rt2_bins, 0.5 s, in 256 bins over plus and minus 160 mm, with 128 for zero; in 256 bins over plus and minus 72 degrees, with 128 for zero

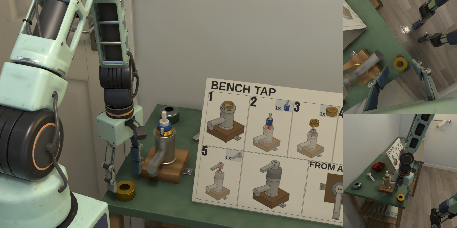R 417 50 63, 0 1 -100, -97 23 0, 75. Base. Camera -501 -497 918, 77 35 -54, 40 -91 -2

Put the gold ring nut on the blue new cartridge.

0 128 128 99 128 128 128 127 128 128 128
